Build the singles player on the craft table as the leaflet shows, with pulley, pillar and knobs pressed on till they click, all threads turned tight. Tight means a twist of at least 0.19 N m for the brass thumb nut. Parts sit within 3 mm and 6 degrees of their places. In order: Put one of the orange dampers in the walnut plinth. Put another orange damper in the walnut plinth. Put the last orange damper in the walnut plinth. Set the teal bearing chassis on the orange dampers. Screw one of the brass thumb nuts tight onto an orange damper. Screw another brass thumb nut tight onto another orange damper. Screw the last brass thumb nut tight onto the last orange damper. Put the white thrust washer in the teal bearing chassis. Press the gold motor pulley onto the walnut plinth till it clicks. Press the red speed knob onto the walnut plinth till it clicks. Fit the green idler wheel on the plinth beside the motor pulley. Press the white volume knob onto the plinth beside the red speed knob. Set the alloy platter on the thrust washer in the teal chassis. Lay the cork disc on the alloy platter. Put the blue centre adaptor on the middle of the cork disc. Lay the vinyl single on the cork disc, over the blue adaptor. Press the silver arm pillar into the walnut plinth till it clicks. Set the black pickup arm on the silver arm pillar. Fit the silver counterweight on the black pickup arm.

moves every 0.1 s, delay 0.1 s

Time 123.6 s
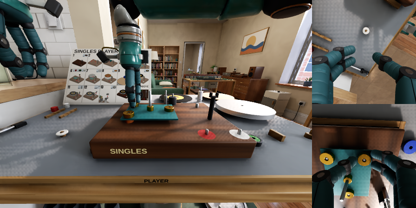C519 R484522326500600500494500600020t500480646i512518647m488518647e554466303 L432499307500600500542500409030t500524646i512477647m488477647e372449264 E500519

R500501500500502500500t500500499i500494500m500495500
R500501500500506500500t500499500i500494500m500499500
R499501501500525500500t500510496i500494497m500493497
R499501500500544500500t500528487i500482491m500480491
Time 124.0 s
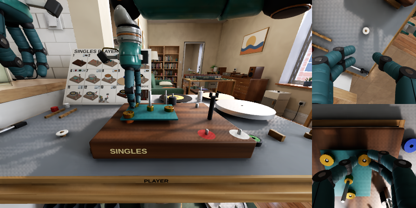C519 R484522326500600500498500600017t500480646i512514647m488516647e554466303 L432499307500600500542500409030t500524646i512477647m488477647e372449264 E500519

R500501500500553500500t500540475i500472484m500469483
R500501500499551500500t500540472i500471483m500463479
R501503500499533499500t500533476m500464480
R501503499500513499500m500466482
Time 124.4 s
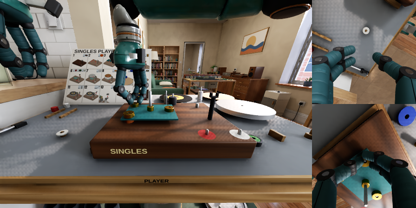C519 R483521327499600500563500578001t500491642i512505643m488515646e553466303 L432499307500600500542500409030t500524646i512477647m488477647e372449264 E500519

hold
hold
R501503498499499500500t500532476m500467482
R501502498499497500500t500523485i500486491m500475488
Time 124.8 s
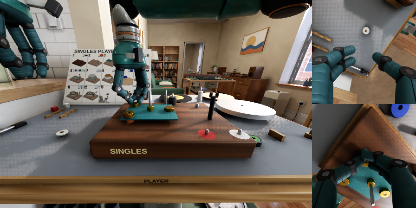C519 R483521327500600501571499571001t500491642i512504643m488515646e553466303 L432499307500600500542500409030t500524646i512477647m488477647e372449264 E500519

R501501498500497500500t500504497i500503499m500492497
R501501498500493500500t500488503i500516503m500505501
R502501498500475500500t500485503i500519503m500508501
R502501498500455500500t500483504i500521504m500509502
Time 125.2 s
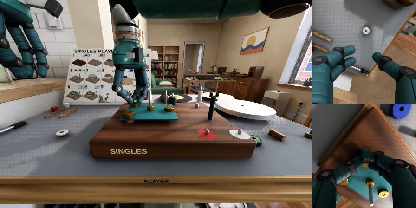C519 R483521327500600501564499577007t500487643i512508643m488516645e553466303 L432499307500600500542500409030t500524646i512477647m488477647e372449264 E500519

R502501500500445500500t500491502i500515503m500508502
R501500500500448501500t500498501i500504501m500502501
R500500500500468501500t500501500i500498500m500499500
R500500500500488500500t500502500
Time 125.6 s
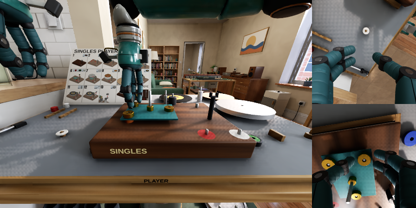C519 R484522326500600500502500600033t500475646i512526647m488524647e554466303 L432499307500600500542500409030t500524646i512477647m488477647e372449264 E500519

hold
hold
R500500500500502500500t500504500i500495500m500495500
R500501500t500505500i500495500m500494500
